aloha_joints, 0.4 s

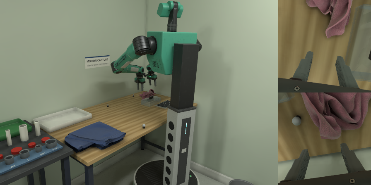R joints 40 25 -46 79 29 -99 -76, 651 -262 146, 7 -25 -97, 95 32 -1, 59. L joints 60 6 -86 70 62 -75 -5, 596 -67 130, 3 -9 -100, -94 -34 1, 44. Torso joints 851. Base. Camera -1232 1035 702, 83 -49 -27, -51 -86 3
[1.043, 0.113, -1.501, 1.225, 1.084, -1.303, -0.091, 0.40, 0.699, 0.438, -0.808, 1.378, 0.512, -1.721, -1.328, 0.54, 0.851, 0.000, 0.000, 0.000]

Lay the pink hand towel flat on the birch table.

[0.986, 0.020, -1.515, 1.060, 1.046, -1.224, -0.130, 0.40, 0.677, 0.469, -0.805, 1.289, 0.510, -1.598, -1.391, 0.54, 0.851, 0.000, 0.000, 0.000]
